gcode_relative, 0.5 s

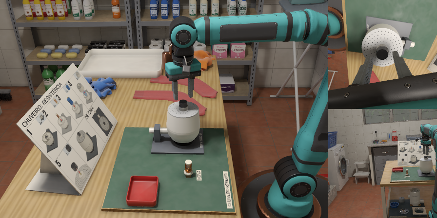R 510 -2 216, 0 0 -100, 95 30 0, 44. Camera 564 1036 805, 1 -85 -53, -100 1 -3

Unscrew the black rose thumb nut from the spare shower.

G91 G1 X-0.3 Y0.3 Z-21.0 A0.1 B0.0 C-47.9 S43.6
